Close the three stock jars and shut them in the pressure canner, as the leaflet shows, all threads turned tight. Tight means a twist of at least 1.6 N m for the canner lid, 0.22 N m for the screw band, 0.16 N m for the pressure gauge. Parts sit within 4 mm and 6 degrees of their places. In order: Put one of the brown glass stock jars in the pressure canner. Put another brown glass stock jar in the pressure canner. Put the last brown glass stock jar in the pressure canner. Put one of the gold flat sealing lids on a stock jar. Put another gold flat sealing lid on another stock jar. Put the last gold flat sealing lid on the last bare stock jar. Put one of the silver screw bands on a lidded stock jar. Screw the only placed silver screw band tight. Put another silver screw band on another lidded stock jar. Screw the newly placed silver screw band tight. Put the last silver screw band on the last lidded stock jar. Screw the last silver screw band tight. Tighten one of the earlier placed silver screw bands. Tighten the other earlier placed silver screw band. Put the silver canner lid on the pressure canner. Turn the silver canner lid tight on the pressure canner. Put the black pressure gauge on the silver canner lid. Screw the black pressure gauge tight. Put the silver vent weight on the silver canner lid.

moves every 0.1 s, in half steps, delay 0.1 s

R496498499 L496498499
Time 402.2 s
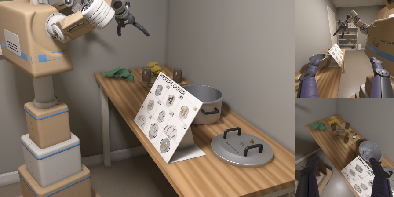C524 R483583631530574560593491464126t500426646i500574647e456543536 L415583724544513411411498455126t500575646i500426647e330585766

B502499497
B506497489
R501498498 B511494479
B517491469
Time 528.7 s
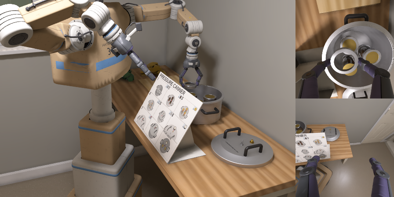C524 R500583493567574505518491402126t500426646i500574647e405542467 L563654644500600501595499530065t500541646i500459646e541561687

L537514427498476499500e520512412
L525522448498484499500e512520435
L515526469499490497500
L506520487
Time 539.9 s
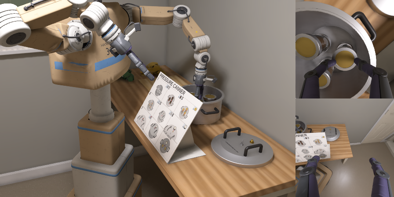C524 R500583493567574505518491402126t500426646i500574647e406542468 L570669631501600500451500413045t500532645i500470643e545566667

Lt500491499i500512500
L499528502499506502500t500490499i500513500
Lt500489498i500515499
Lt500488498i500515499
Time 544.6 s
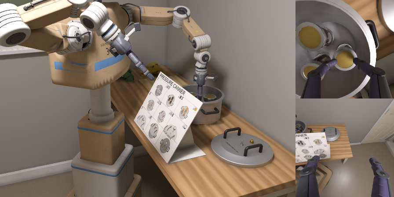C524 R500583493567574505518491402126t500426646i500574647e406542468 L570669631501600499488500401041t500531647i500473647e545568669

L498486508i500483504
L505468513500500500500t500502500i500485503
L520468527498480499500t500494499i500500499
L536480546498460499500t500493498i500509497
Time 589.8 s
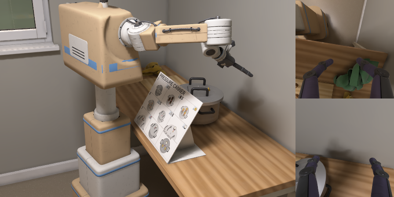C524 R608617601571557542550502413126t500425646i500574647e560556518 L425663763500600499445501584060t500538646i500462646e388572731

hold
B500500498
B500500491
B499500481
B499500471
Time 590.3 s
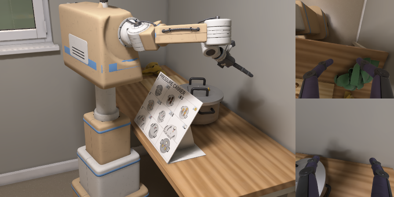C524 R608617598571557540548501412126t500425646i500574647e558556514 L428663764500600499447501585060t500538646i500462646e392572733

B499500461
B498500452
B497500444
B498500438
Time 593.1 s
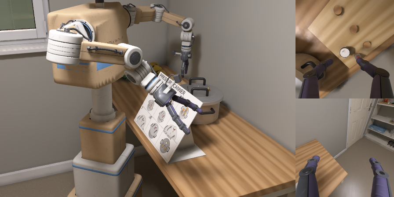C524 R537617473575557468460502408126t500425646i500574647e442556462 L560663717499600500535501594060t500538646i500462646e512572727

E586497
E614497
E637496
E651495
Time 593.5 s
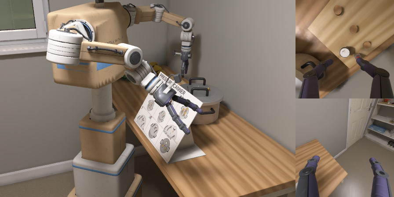C524 R537617473575557468460502408126t500425646i500574647e442556462 L560663717499600500535501594060t500538646i500462646e512572727

E654495
E649495
E632496
E608496
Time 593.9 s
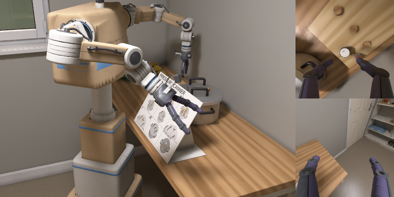C524 R537617473575557468460502408126t500425646i500574647e442556462 L560663717499600500535501594060t500538646i500462646e512572727

E576497
hold
hold
hold
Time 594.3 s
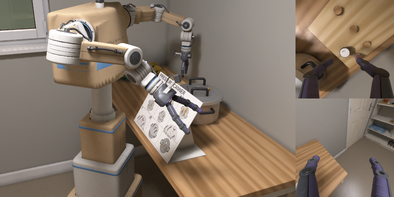C524 R537617473575557468460502408126t500425646i500574647e442556462 L560663717499600500535501594060t500538646i500462646e512572727

hold
hold
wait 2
L498486499500494500500
L498476499500484500500
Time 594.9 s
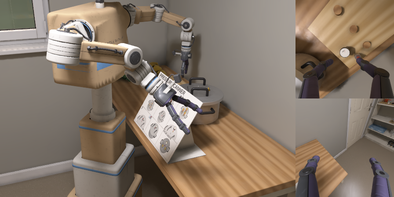C524 R537617473575557468460502408126t500425646i500574647e442556462 L560662717499600499533501594060t500538646i500462646e512572727

L498486499500468500500
L498502499500450500500
L499512497500438500500
L501516498500430500500
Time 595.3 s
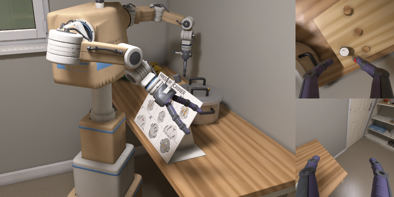C524 R537617473575557468460502408126t500425646i500574647e442556462 L560662717499600499499501600060t500538646i500462646e512572727

L501518498500428500500
L501520498500428500500
L501520498501426498500
L499520497501426498500
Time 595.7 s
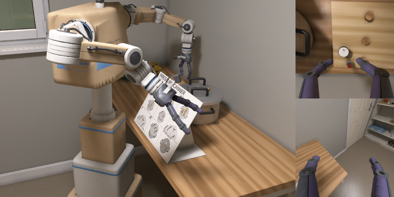C524 R537617473575557468460502408126t500425646i500574647e442556462 L561667717500600499447500585060t500538646i500462646e514574726

L499522497500426500500
L501522498500426500500
L502524497501424498500
L499524497503426499500
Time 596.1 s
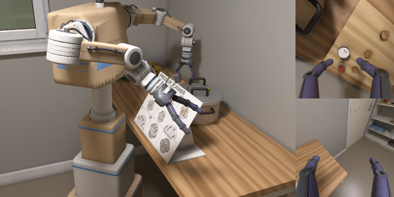C524 R537617473575557468460502408126t500425646i500574647e442556462 L562673716500600500410500543060t500538646i500462646e515577725

L500524500500432500500
L501522498500438500500
L499518497500452500500e512508489
L498514499501464498500
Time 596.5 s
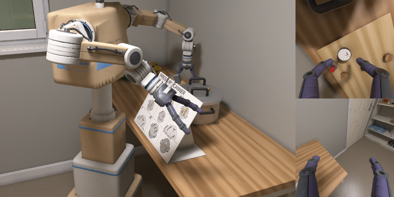C524 R537617473575557468460502408126t500425646i500574647e442556462 L562678716499600500400499499060t500538646i500462646e517580723

L498508499501480498500
hold
hold
hold
L497518501
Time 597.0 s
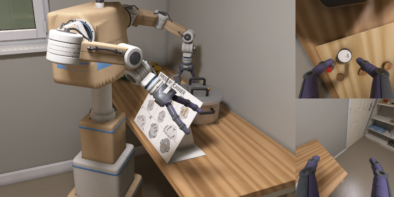C524 R537617473575557468460502408126t500425646i500574647e442556462 L562680716500600500401500490060t500538646i500462646e517581722

L498538499
L498542499
L498534499
L497518501
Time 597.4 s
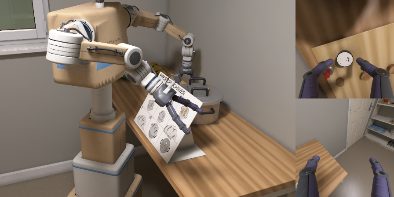C524 R537617473575557468460502408126t500425646i500574647e442556462 L562688716499600500401499490060t500538646i500462646e519586719

L497504501
hold
hold
L497498498t500488500i500512500
L498498496
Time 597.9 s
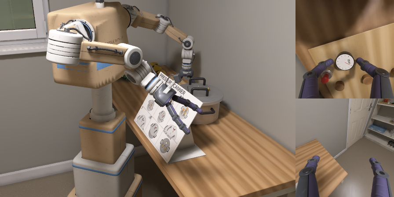C524 R537617473575557468460502408126t500425646i500574647e442556462 L562689716500600500401500490059t500538646i500462646e519586719

Lt500488500i500512500
L498494499t500500499i500502499
L497484501t500494498i500511497
L497472501t500488496i500520494
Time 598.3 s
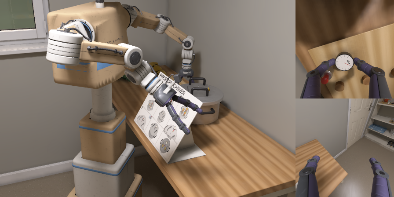C524 R537617473575557468460502408126t500425646i500574647e442556462 L562689716500600500400500490044t500530646i500469647e519586719

L496456500t500484495i500523493
L497438498t500482495i500524493
L499420494
L500408488500502500500
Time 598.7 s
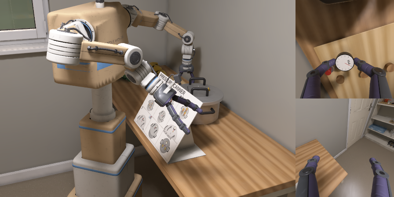C524 R537617473575557468460502408126t500425646i500574647e442556462 L562678716500600500400500490041t500529645i500471646e516579723

L505398477499504502500
L508400465499506502500
L513408451500508500500e521466490
Re502502501 L516418442500510500500e533450478
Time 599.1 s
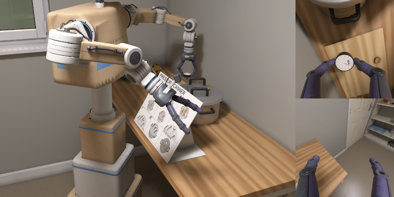C524 R537617473575557468460501408126t500425646i500574647e442556462 L564658710500600500400500494041t500529645i500471646e516572724

L520424432501512503500e541438467
L523430424501514503500e546442458
L527436415500516500500e549444446
L525448409500516500500e545442441
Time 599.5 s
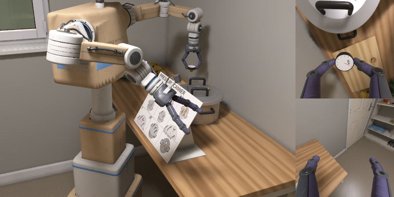C524 R537617473575557468460502408126t500425646i500574647e442556462 L569642694500600500400500503041t500529645i500471646e525560716

L529456404500518500500e546442429
L530466403500518500500e546448418
L530478403500518500500e543460411
L530486398498518499500e541476407
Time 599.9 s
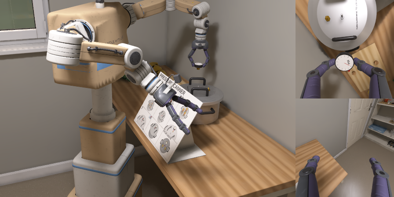C524 R537617473575557468460502408126t500425646i500574647e442556462 L576635674500600501401500516041t500529645i500471646e534548699

L529502400497518501500e539498406
L529518404498518499500e536510404
L522534421498514499500e529526419
L515544443498510499500e522538436
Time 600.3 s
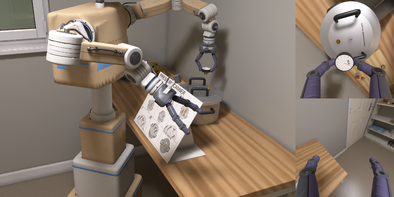C524 R537617473575557468460502408126t500425646i500574647e442556462 L583637652500600501404499530041t500529645i500471646e542550680

L509544468498508499500e516540458
L501538487e509532479
L499524497e505520484
L499506502
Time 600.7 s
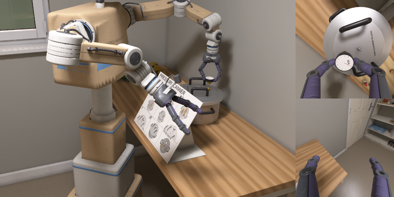C524 R537617473575557468460502408126t500425646i500574647e442556462 L585646645499600500406499534041t500529645i500471646e544556675

hold
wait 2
L496498502
L495498504
hold
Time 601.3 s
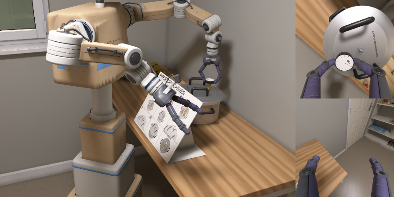C524 R537617473575557468460502408126t500425646i500574647e442556462 L585647645500600500406500534041t500529645i500471646e544556675

hold
Li500525492
L498500503
L495506504
L495508504
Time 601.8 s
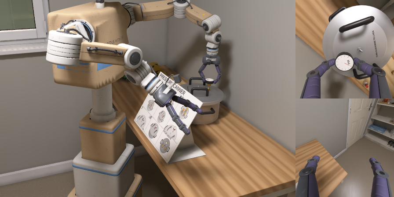C524 R537617473575557468460502408126t500425646i500574647e442556462 L585647646500600500406500534041t500529645i500471646e544557676

L496508502
L496508502
L496508502
L496508502
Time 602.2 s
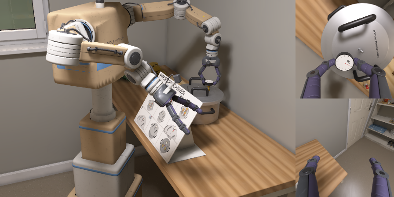C524 R537617473575557468460502408126t500425646i500574647e442556462 L584650646500600500406500534041t500529645i500471646e544558676

L496508502
L496510502
L496508502
L498504503
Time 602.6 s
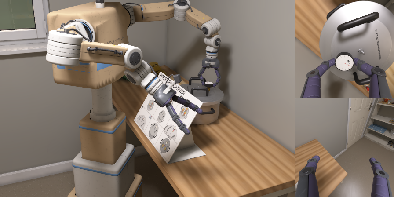C524 R537617473575557468460502408126t500425646i500574647e442556462 L584652646500600500406500534041t500528645i500471646e544559675

L496496502
hold
L498498503
hold
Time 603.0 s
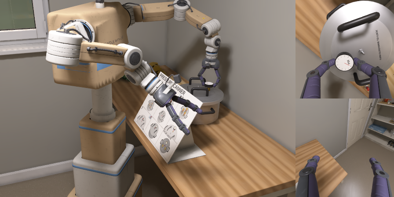C524 R537617473575557468460502408126t500425646i500574647e442556462 L584652646500600500406500534041t500529645i500471646e544559675

hold
hold
L498498503500530500500
L498498503500564500500
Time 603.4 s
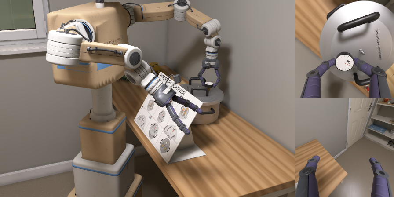C524 R537617473575557468460502408126t500425646i500574647e442556462 L584652646500600500407500537041t500529645i500471646e544559675

L498498503500588500500
L496498502500604500500e502506494
L495498504500610500500
L497498505500612500500e501504491
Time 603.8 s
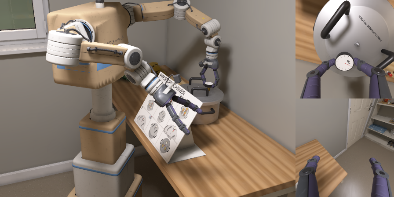C524 R537617473575557468460502408126t500425646i500574647e442556462 L585652646500600500452500588041t500528645i500471646e544558675

L498498503501614498500
L497498505501614498500e502510494
L497498505500612500500
L497500505500610500500e501502491
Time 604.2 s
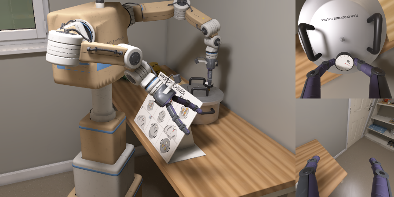C524 R537617473576557468460502408126t500425646i500574647e442556462 L585652646500600500535500594041t500528645i500471646e544559676

L497498505500610500500e501504491
L497498505500612500500e501504491
L497500505501616498500e501502491
L497498505501614498500e502504494
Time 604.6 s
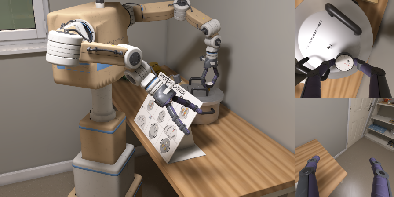C524 R537617472575557468460502408126t500425646i500574647e442556462 L585652646500600499594500535041t500528645i500471646e544558675

L497498505500610500500
L497500505500614500500e501504487
L497500505501612498500e502506494
L497500505501612498500e501504491
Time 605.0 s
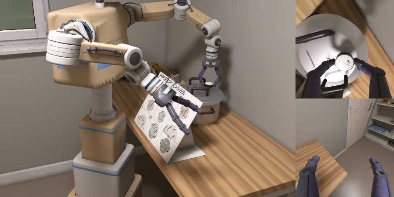C524 R537617472575557468460502408126t500425646i500574647e442556462 L585652645500600500588500453041t500529646i500471646e544558675

L498500506500612500500e502508494
L498500506500612500500
L500500504500614500500e502504489
L498500503500612500500e502508489
